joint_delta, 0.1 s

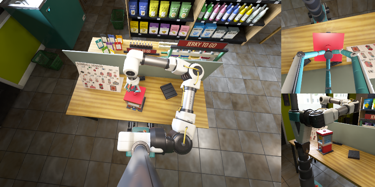R joints 103 18 -80 103 -77 100 -139, 383 57 369, 0 0 -100, 69 72 0, 27, tips 0 -18 199, 17 11 199, -18 10 199. Torso joints 366. Base. Camera 59 -2 1126, 36 1 -93, 3 -100 0

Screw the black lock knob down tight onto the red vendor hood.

R499499494515485494512485t500512497i482491494m517490494 B500500500
